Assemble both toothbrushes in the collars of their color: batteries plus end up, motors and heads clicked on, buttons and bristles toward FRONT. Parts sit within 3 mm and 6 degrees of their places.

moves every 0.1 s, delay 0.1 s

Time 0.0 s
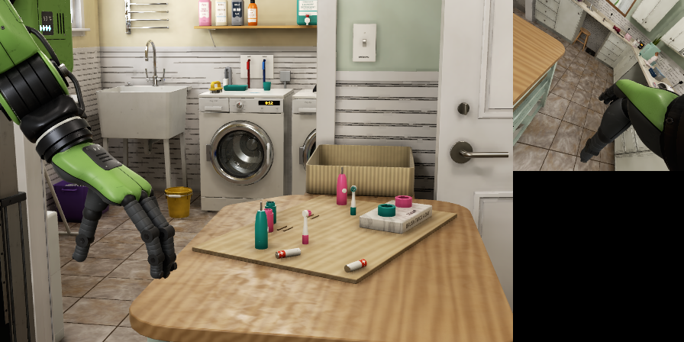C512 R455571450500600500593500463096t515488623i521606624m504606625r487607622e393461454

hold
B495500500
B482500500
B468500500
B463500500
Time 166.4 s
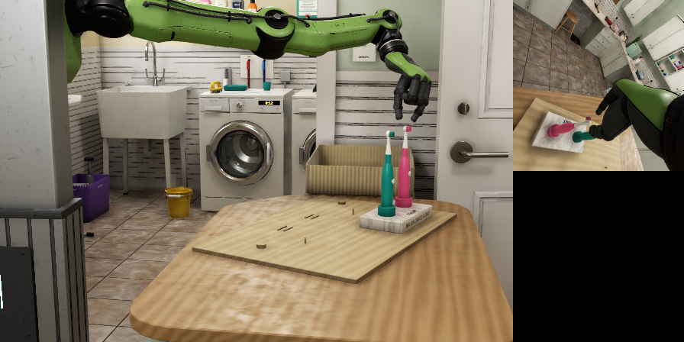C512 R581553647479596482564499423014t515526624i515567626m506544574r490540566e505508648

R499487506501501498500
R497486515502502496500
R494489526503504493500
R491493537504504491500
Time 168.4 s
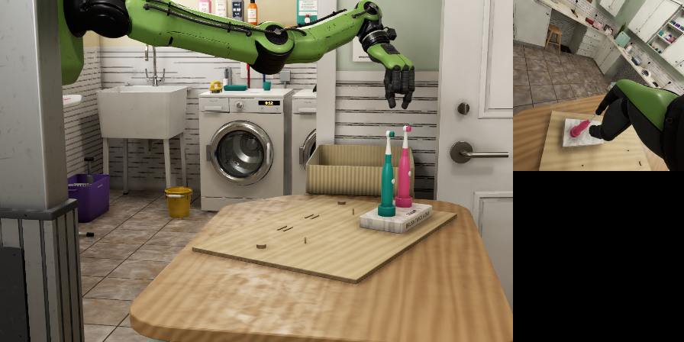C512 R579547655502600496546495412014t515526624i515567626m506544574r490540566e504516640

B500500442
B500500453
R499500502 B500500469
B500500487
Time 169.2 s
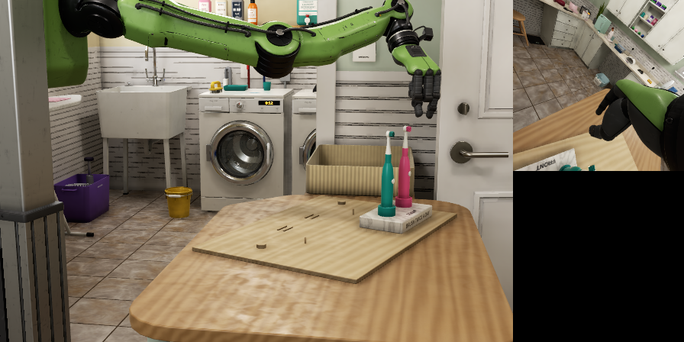C512 R582547615501600495528495404014t515526624i515567626m506544574r490540566e506516615

hold
hold
R500500500
hold
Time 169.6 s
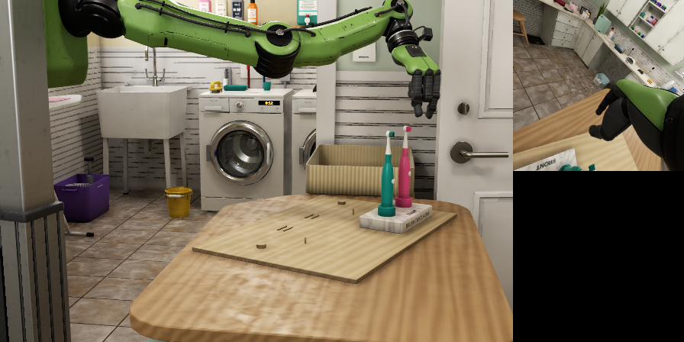C512 R582547615501600495528495404014t515526624i515567626m506544574r490540566e506516615

hold
R499500512501500497500t500496500i500504500
R497501526502501493500t500494500i500507500
R495502539504501489500
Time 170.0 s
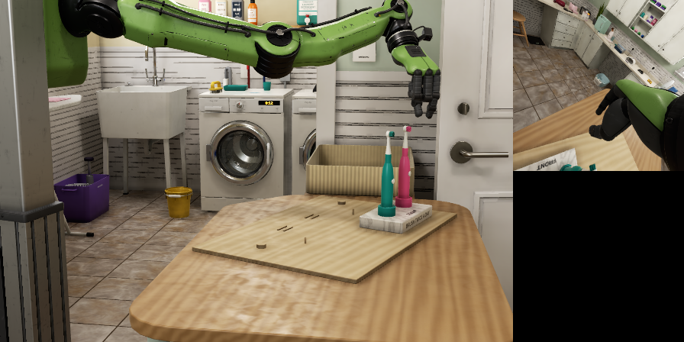C512 R582547616503600496528495404015t515526624i515567626m506544574r490540566e506516615

R495502545505501487500
R493503545507500486500
R492505542507500486500
R493507534507500487500
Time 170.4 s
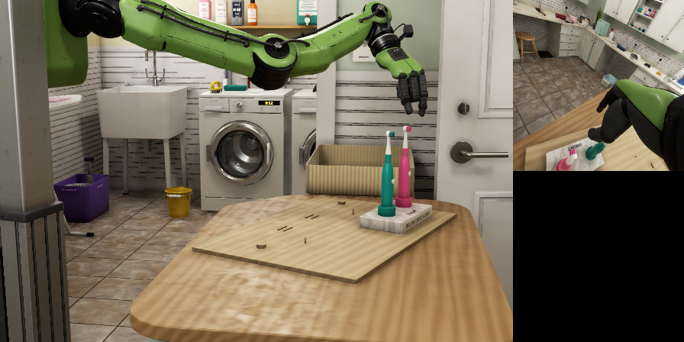C512 R581548634521598502526496404023t515521624i515574626m506544574r490540566e503523619

R495509525506500490500
R497510516504500492500
R498509509503500495500
R499505504
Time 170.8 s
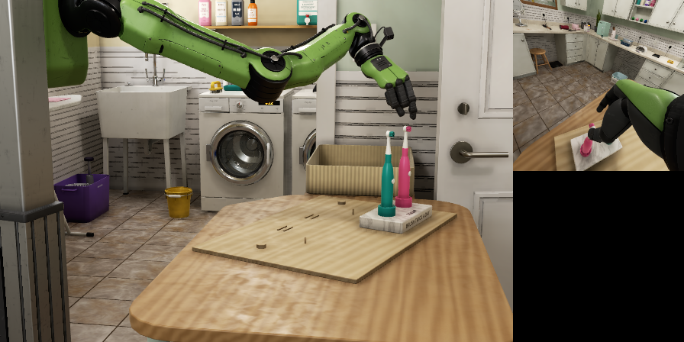C512 R580551646537592509526499403023t515520624i515574626m506544574r490540566e501529620

R500502502501500499500
hold
hold
hold
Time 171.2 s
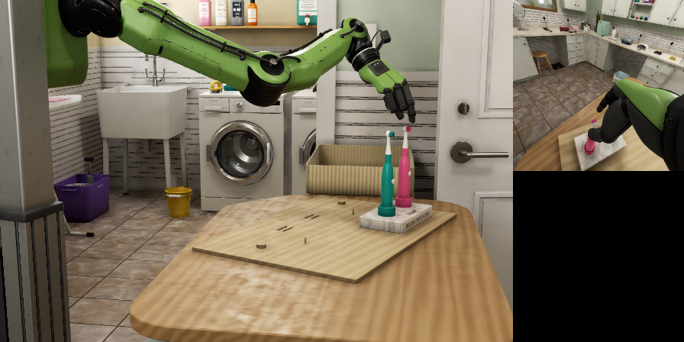C512 R580553647540591511525500403023t515520624i515574626m506544574r490540566e500531620

R499499499500501497500
R499500499501502493500
R499505500502502489500
R498513500503502489500
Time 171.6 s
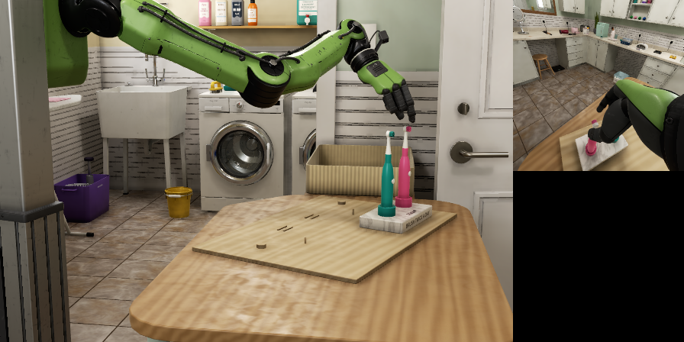C512 R580553647544589511524500403023t515520624i515574626m506544574r490540566e500531618

R499530500502501496500
R500544500500499503500
R501546501499497506500
R501539501499497506500
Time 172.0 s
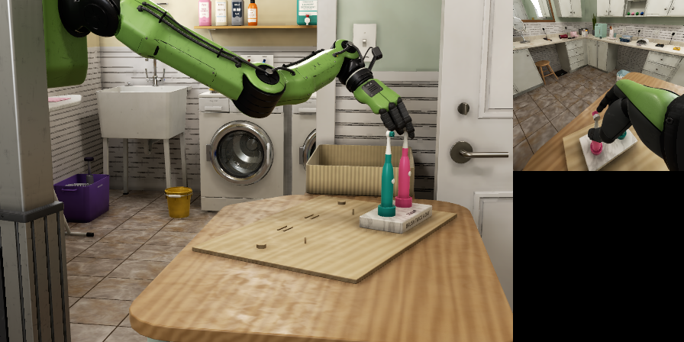C512 R579564647550586512523500403023t515520624i515574626m506544574r490540566e497537615

R500529501499497504500
R500520500500497502500
R500511500
R500503500500500501500
